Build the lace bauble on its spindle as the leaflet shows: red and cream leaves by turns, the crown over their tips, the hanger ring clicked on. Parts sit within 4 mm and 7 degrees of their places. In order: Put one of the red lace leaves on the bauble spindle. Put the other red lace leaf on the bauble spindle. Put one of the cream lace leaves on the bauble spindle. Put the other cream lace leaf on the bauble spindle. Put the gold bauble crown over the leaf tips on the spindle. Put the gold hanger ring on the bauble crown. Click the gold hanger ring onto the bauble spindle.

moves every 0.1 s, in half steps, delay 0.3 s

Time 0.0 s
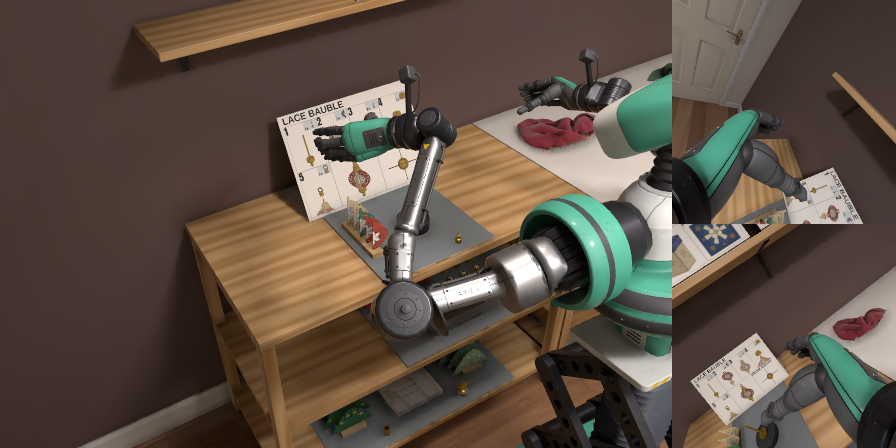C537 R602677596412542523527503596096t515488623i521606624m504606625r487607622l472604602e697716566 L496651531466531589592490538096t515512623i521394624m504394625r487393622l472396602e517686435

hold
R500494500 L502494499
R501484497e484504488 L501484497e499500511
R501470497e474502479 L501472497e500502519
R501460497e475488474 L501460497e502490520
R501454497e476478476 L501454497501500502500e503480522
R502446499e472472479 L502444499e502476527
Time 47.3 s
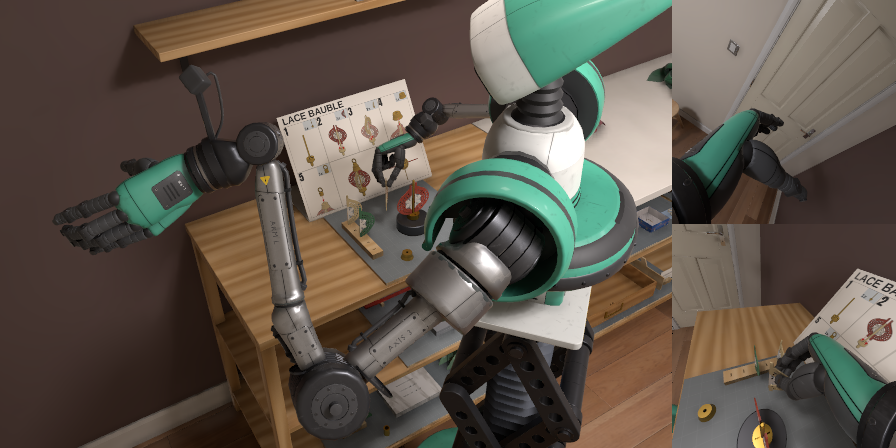C537 R521732599487587452401493515000t515540623i524552625m506552624r490543556l478542551e615671571 L420607413416531545544490589096t515512623i521394624m504394625r487393622l472396602e489666380

R521496512502460499500
R523496512502462499500
R522498510501466497500
R518500505499470498500
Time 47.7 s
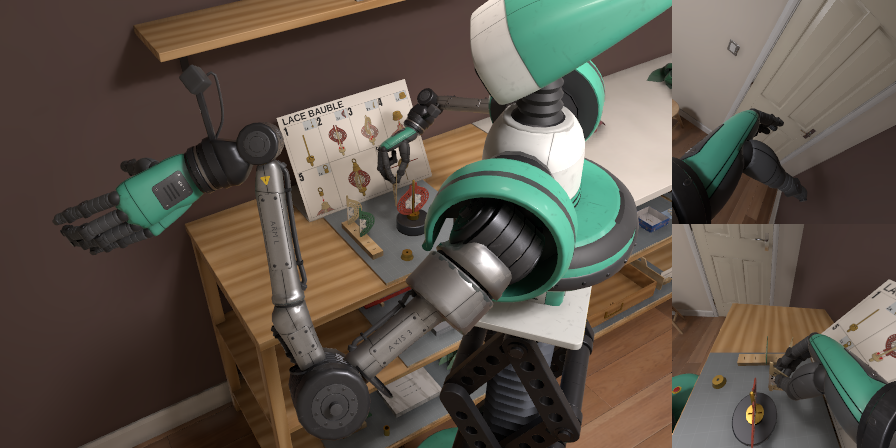C537 R527731601501587450401493486000t515540623i524552625m506552624r490543556l478542551e606671574 L420607413416531545544490589096t515512623i521394624m504394625r487393622l472396602e489666380

R516506497500478500500
R513510494502488499500
R508510493
R505508494500498500500
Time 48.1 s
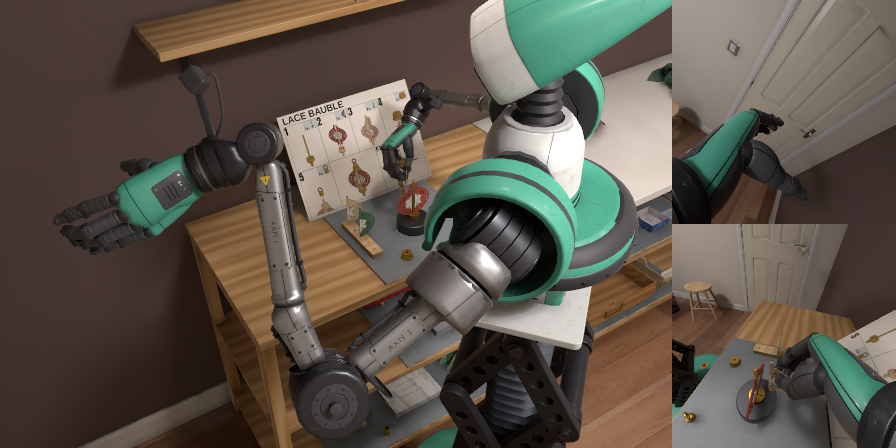C537 R532730603514587453408493461000t515540623i524552625m506552624r490543556l478542551e596670577 L420607413416531544544490589096t515512623i521394624m504394625r487393622l472396602e489666380

hold
hold
hold
hold
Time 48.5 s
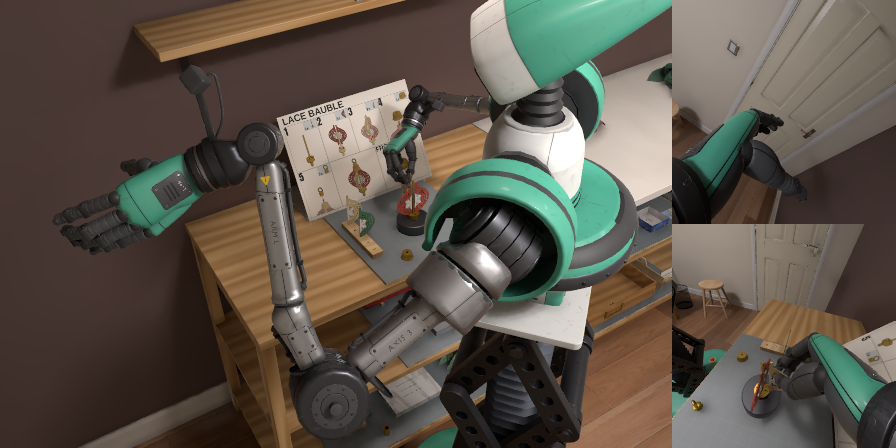C537 R534733602516587454411493455000t515540623i524552625m506552624r490543556l478542551e596671576 L420607413416531545544490589096t515512623i521394624m504394625r487393622l472396602e489666380

hold
R506498498498500501500
R510498497496500499500
R507498496
R503500497498500501500
R503502497
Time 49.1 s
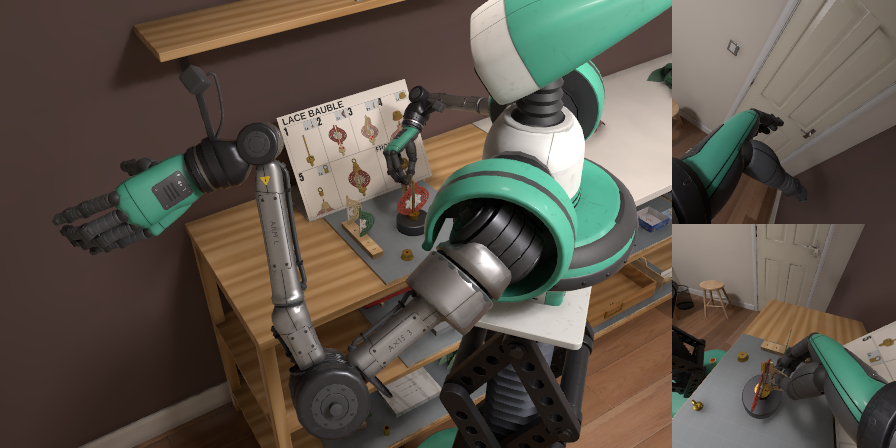C537 R534733602516587453411493455000t515540623i524552625m506552624r490543556l478542551e596671576 L420607413416531545544490589096t515512623i521394624m504394625r487393622l472396602e489666380

R501504497
R499502498
hold
hold
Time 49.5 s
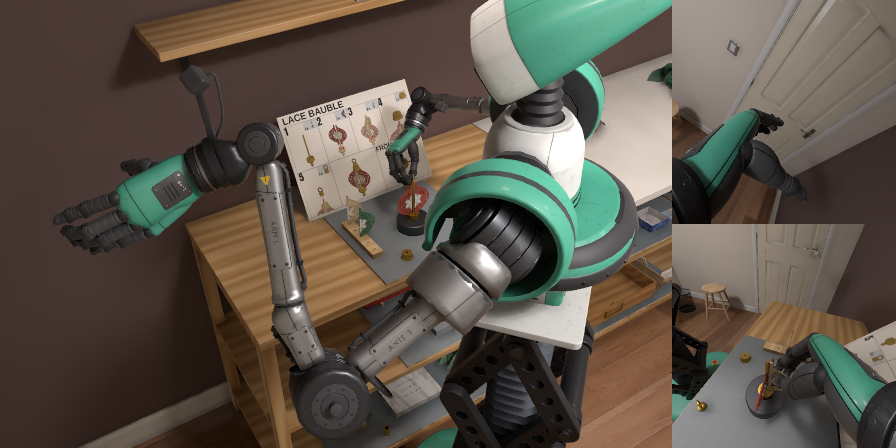C537 R535733601516586452411492455000t515540623i524552625m506552624r490543556l478542551e597671576 L420607413416531545544490589096t515512623i521394624m504394625r487393622l472396602e489666380

hold
hold
Rm500492497
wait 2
R500500500
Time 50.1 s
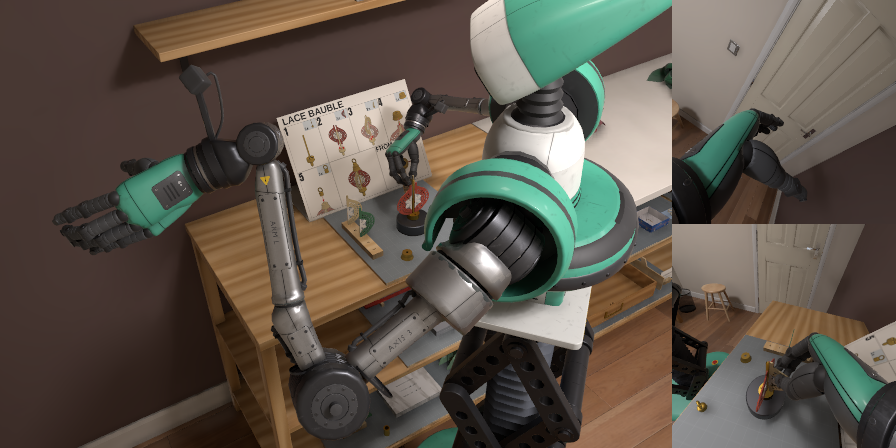C537 R535733601516586452411492455000t515540623i524552625m506552624r490543556l478542551e597671576 L420607413416531545544490589096t515512623i521394624m504394625r487393622l472396602e489666380

R500502500
R497504499
R497506499
R499506498
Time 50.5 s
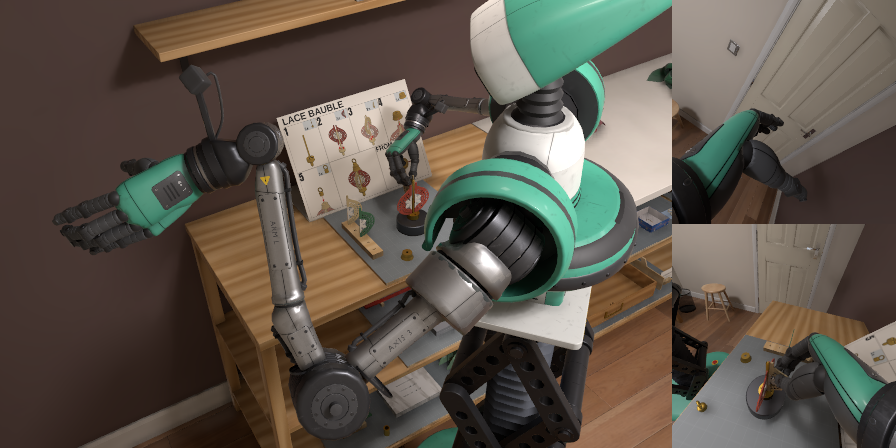C537 R535733601516586452411492455000t515540623i524552625m507552625r490543556l478542551e597671576 L420607413416531545544490589096t515512623i521394624m504394625r487393622l472396602e489666380

R499506498
R499506498
R499504498
R500504500m498491495
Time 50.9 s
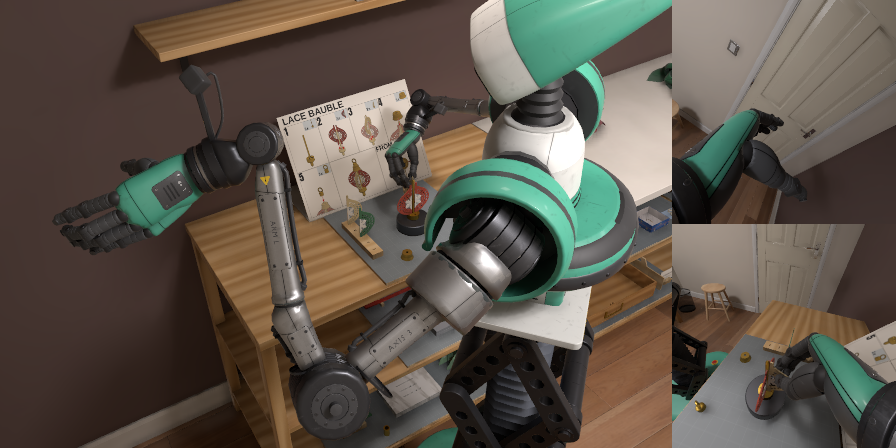C537 R535734600516586452411492455000t515540623i524552625m507552625r490543556l478542551e596672576 L420607413416531545544490589096t515512623i521394624m504394625r487393622l472396602e489666380

R500504500
R500504500
hold
hold
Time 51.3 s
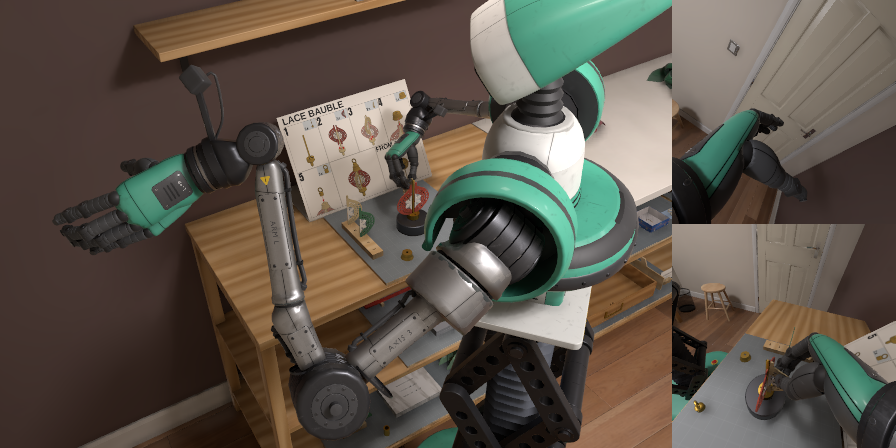C537 R535735600516586452411492455000t515541623i524552625m507552625r490543556l478542551e595672576 L420607413416531545544490589096t515512623i521394624m504394625r487393622l472396602e489666380

R502498499
R502490499
R499486503
R495484506
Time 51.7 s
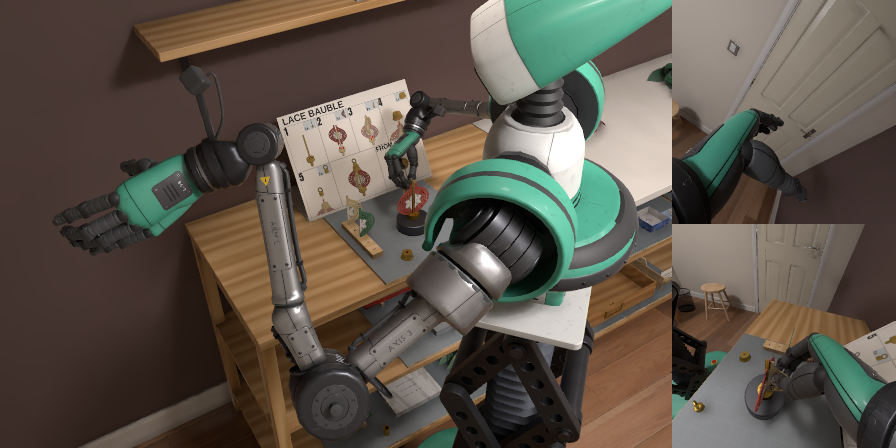C537 R534735600516586452411492455000t515541623i524552625m505552625r490543556l478542551e595672576 L420607413416531545544490589096t515512623i521394624m504394625r487393622l472396602e489666380

R497492503
R498500501
hold
hold
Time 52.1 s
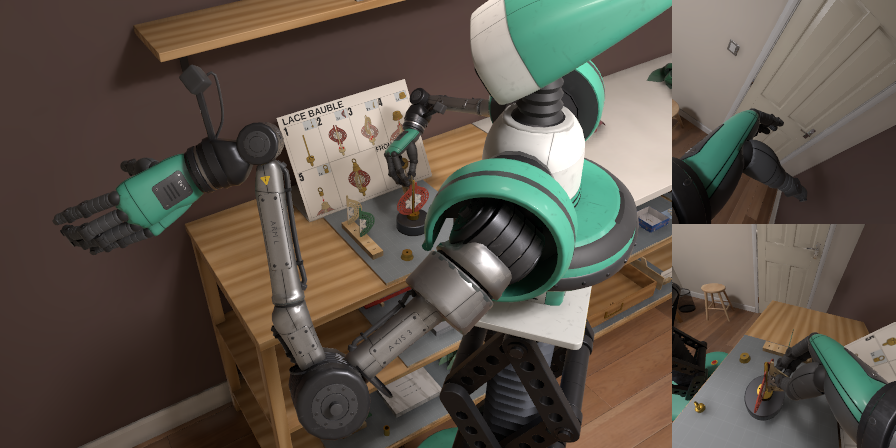C537 R534733601516586452411492455000t515540623i524552625m505552625r490543556l478542551e596671576 L420607413416531545544490589096t515512623i521394624m504394625r487393622l472396602e489666380

R500500500
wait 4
R499502498
R499504496
R499504496
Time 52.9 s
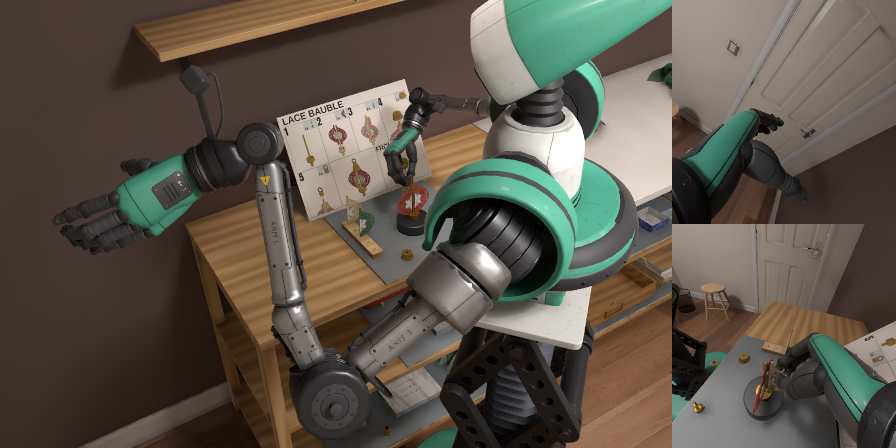C537 R534733601516586452411492455000t515540623i524552625m505552625r490543556l478542551e595672576 L420607413416531545544490589096t515512623i521394624m504394625r487393622l472396602e489666380

R499504498
R499506498
R499506498
R499504498
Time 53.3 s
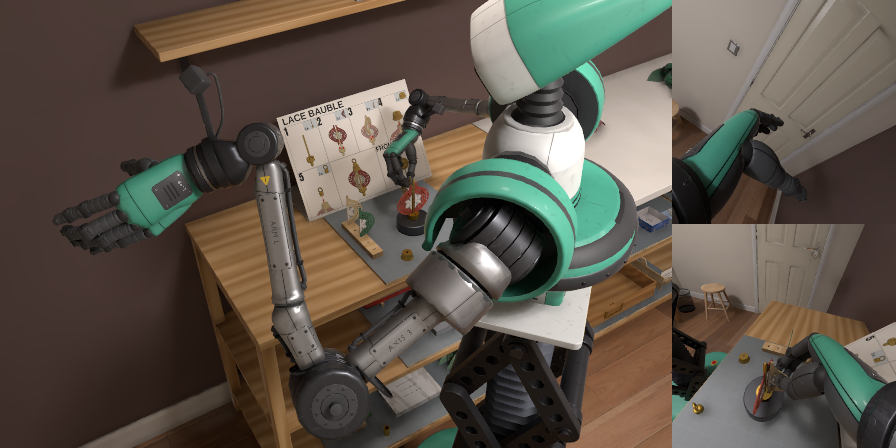C537 R534734600516586452411492455000t515540623i524552625m505552625r490543556l478542551e595672576 L420607413416531545544490589096t515512623i521394624m504394625r487393622l472396602e489666380

R500504500
R500504500
R500504500
hold
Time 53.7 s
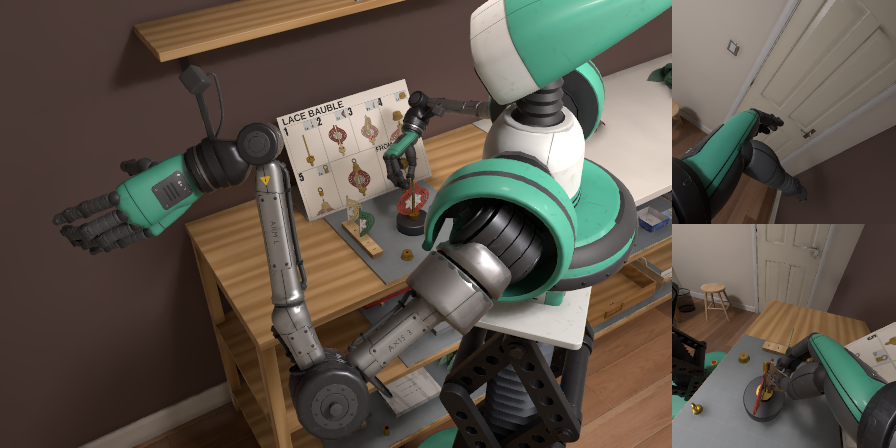C537 R533735600516586452411492455000t515540623i524552625m505552625r490543556l478542551e595672575 L420607413416531545544490589096t515512623i521394624m504394625r487393622l472396602e489666380

hold
R500500500
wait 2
R500502500
R500506500
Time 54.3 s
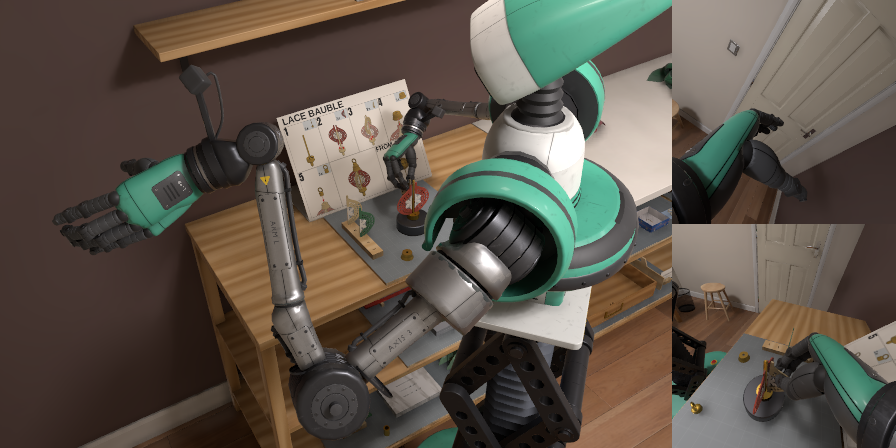C537 R534736600516586452411492455000t515540623i524552625m505552625r490543556l478542551e594673575 L420607413416531545544490589096t515512623i521394624m504394625r487393622l472396602e489666380

R500506500
R500506500
R500504500
R500504500t501513495i498493497m500493496
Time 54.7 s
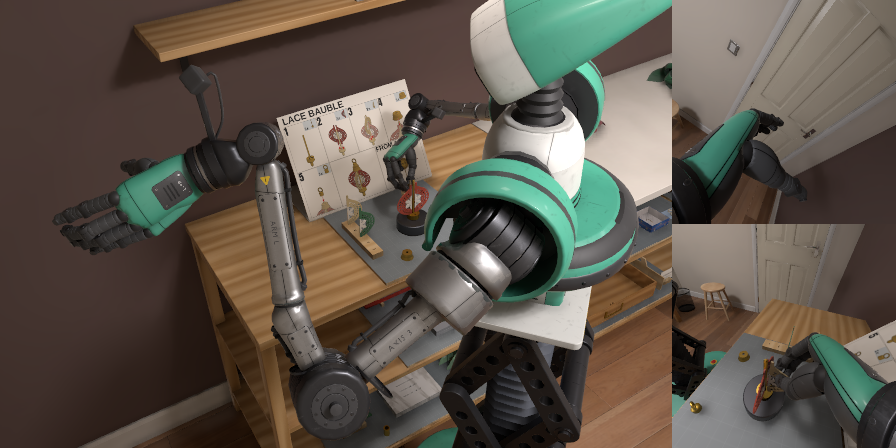C537 R534737600516586452411492455000t515540623i524552625m505552625r490543556l478542551e594673575 L420607413416531545544490589096t515512623i521394624m504394625r487393622l472396602e489666380

R500502500t500504499i499498499m500498499
Rt500499500i500501500m500501500
Rt500499500i500501500m500501500
Rt500498500i500502500m500502500
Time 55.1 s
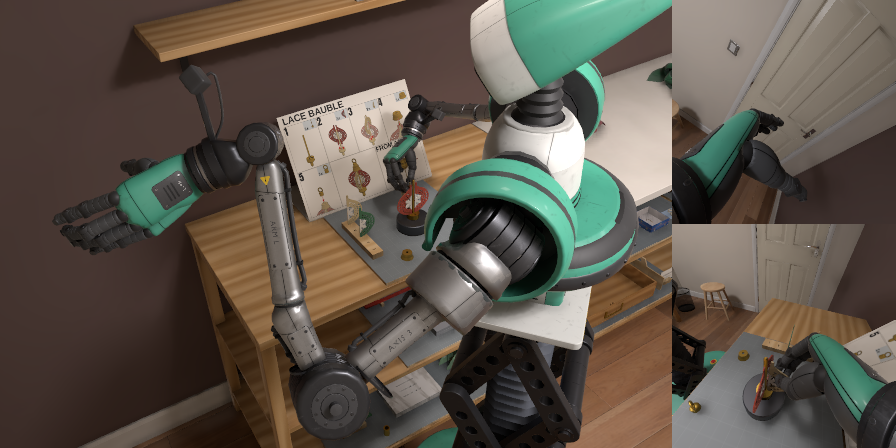C537 R533738600516586452411492455000t515540623i524552625m506552625r490543556l478542551e593673575 L420607413416531545544490589096t515512623i521394624m504394625r487393622l472396602e489666380

Rt500498500i500502500m500502500
Rt500495500i500506500m500506500r500499501l500499501
Rr500499502
Ri500505500m500505500r500498506l501498505
Rr500499504l501499504
Rr500497504
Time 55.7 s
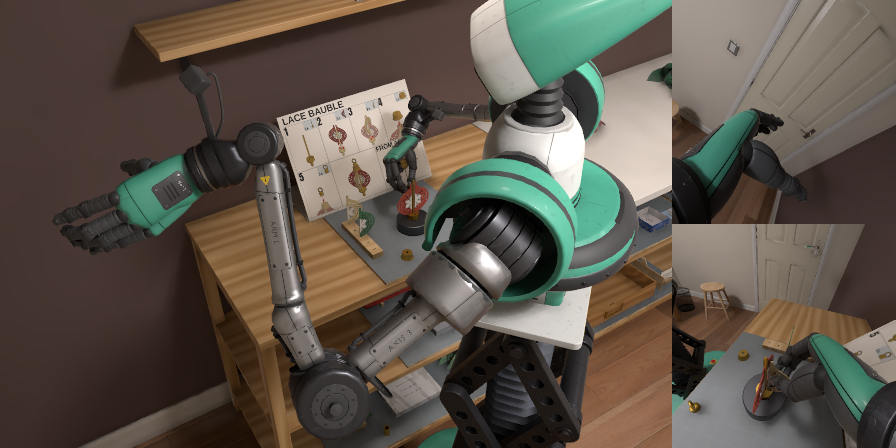C537 R533738600516586452411492455004t515536624i524556625m506556625r490543556l478541551e593673575 L420607413416531545544490589096t515512623i521394624m504394625r487393622l472396602e489666380

Rm501500500r500499505l501499503
hold
Rl501499503
Rl500500502
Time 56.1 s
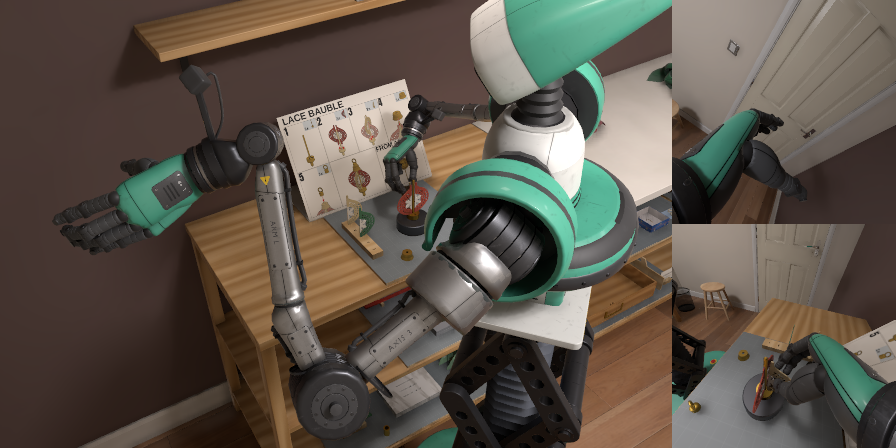C537 R533738600516586452411492455012t515533624i524561625m506561625r490541561l478540555e593673575 L420607413416531545544490589096t515512623i521394624m504394625r487393622l472396602e489666380

R500498500r500500501
R497492505
R495486510
R491478518500502500500
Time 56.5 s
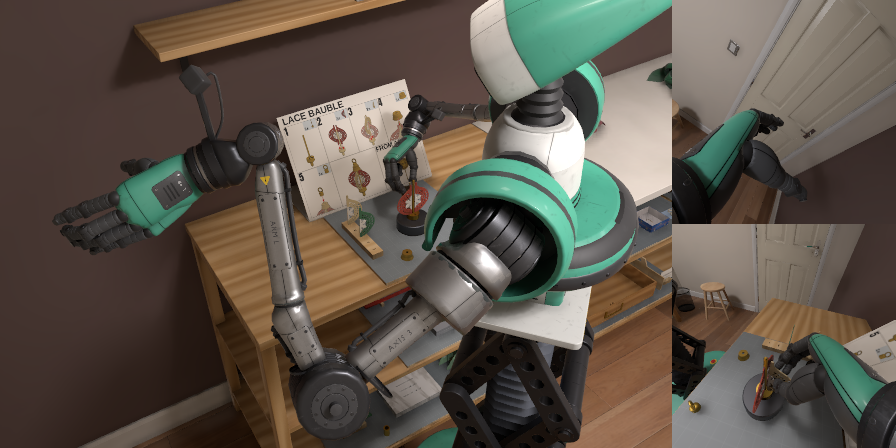C537 R533738600516586452411492455012t515533624i524561625m507561625r490540565l479539559e593673575 L420607413416531545544490589096t515512623i521394624m504394625r487393622l472396602e489666380

R486472523500506500500
R485476517500516500500
R482486508500524500500
R482494502500532500500e543500497
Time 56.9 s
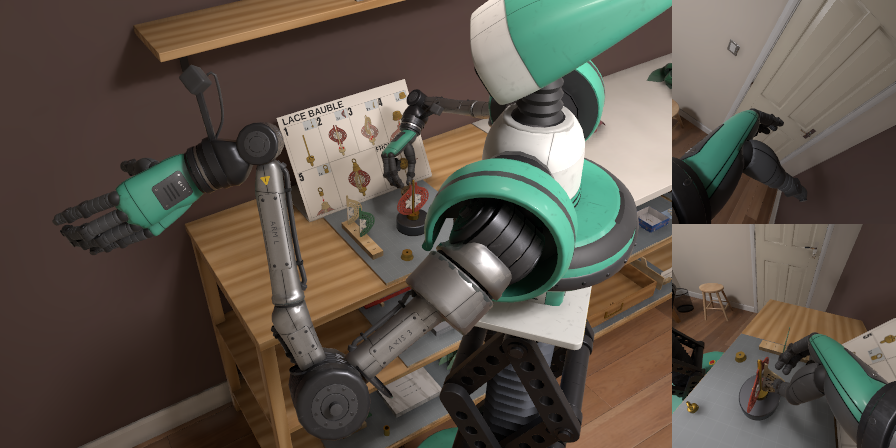C537 R532734603516586452410492456013t515533624i524561625m507561625r490540566l479539559e591672576 L420607413416531545544490589096t515512623i521394624m504394625r487393622l472396602e489666380

R482498497500536500500e551498496
R482502495498538501500
R481502493498540501500
R481502493498540501500
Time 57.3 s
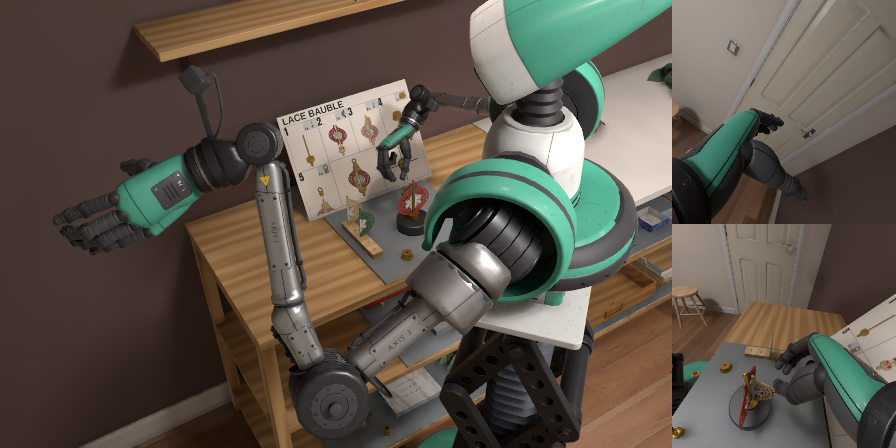C537 R528732605506586450404492475013t515533624i524561625m507561625r490540566l479539559e595671576 L420607413416531545544490589096t515512623i521394624m504394625r487393622l472396602e489666380

R481502493500538500500
R481502493500538500500
R481502493498538501500
R481502493498538501500
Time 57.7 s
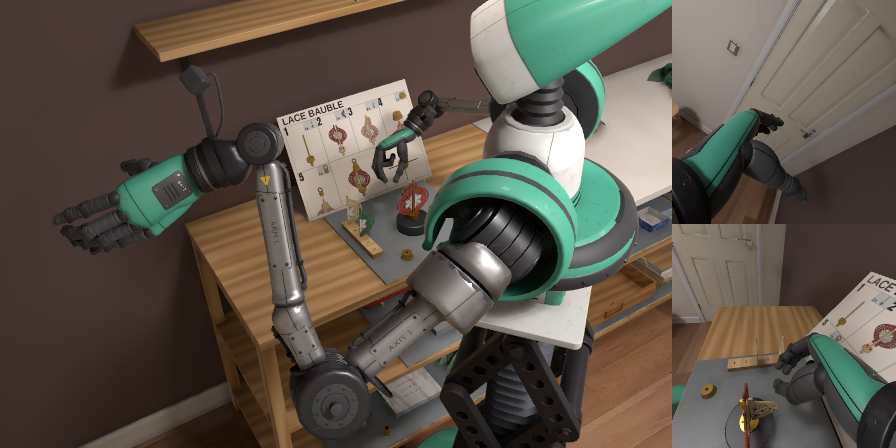C537 R523732603492586449400493504013t515533624i524561625m507561625r490540566l479539559e606672574 L420607413416531545544490589096t515512623i521394624m504394625r487393622l472396602e489666380

R481502493500538500500e536488493
R479502494500540500500e533480498
R479502492500540500500e526476502
R481502492500538500500e518464511
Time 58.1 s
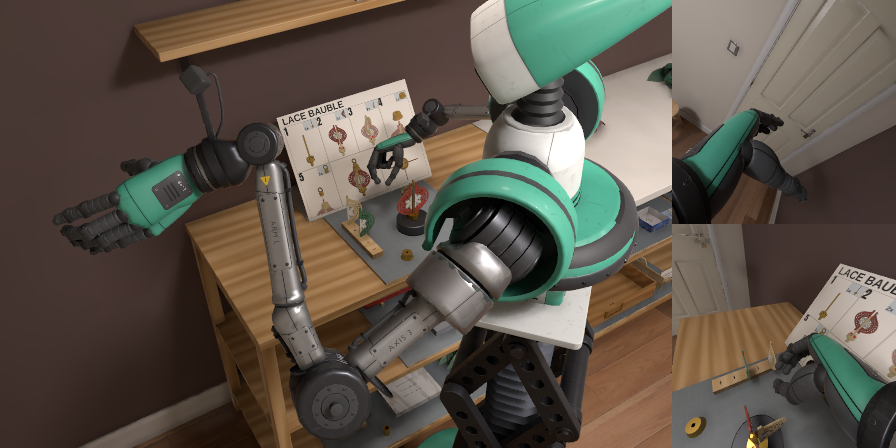C537 R518733602478585453406493532013t515533624i524561625m507561625r490540566l479539559e615671571 L420607413416531545544490589096t515512623i521394624m504394625r487393622l472396602e489666380

R481502493499538503500e509454520
R483502493499534503500e502464518
R482502491498530501500e505502496
R482500491498530501500e509560462
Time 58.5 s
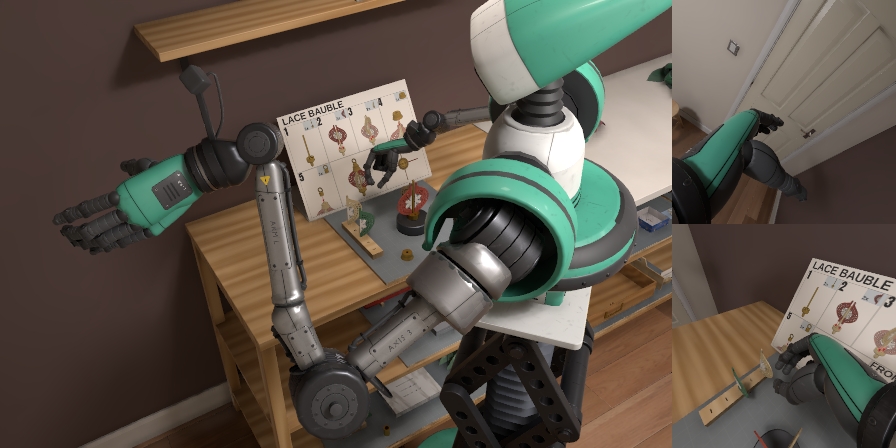C537 R513733601465586462419493558013t515533624i524561625m507561625r490540566l479539559e620665572 L420607413416531545544490589096t515512623i521394624m504394625r487393622l472396602e489666380

R479500494501536502500e508596432
R482504495500536500500e495600426
R482508495500530500500e482582436
R482514495500520500500
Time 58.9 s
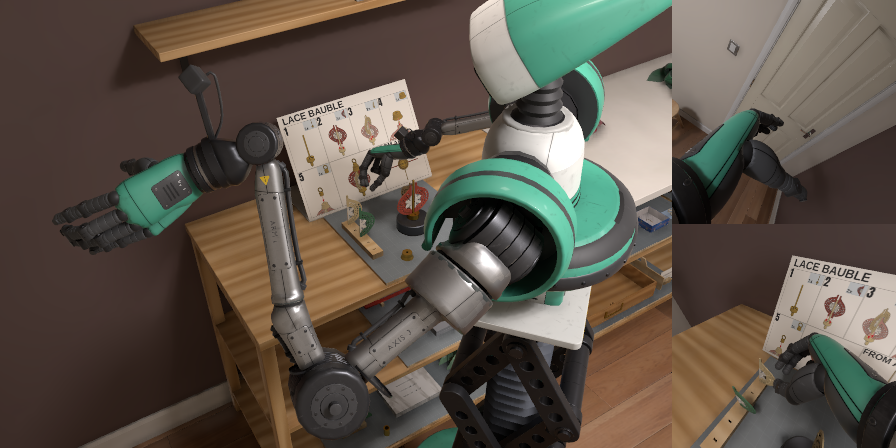C537 R509734600456585470435493576013t515533624i524561625m507561625r490540566l479539559e622667570 L420607413416531545544490589096t515512623i521394624m504394625r487393622l472396602e489666380

R486516496502510499500
R492514496
hold
R500500500
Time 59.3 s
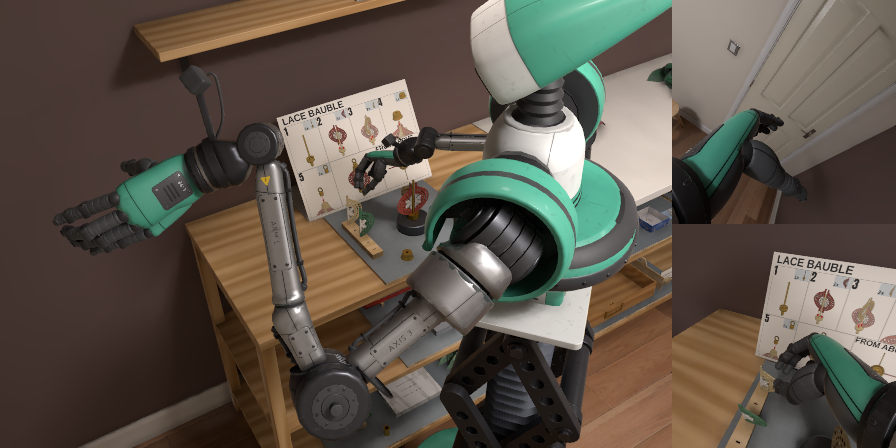C537 R505736599451585479451493587013t515533624i524561625m507561625r490540566l479539559e619684558 L420607412416531545544490589096t515512623i521394624m504394625r487393622l472396602e489666380

hold
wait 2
R494506502
R488514502
R484520501
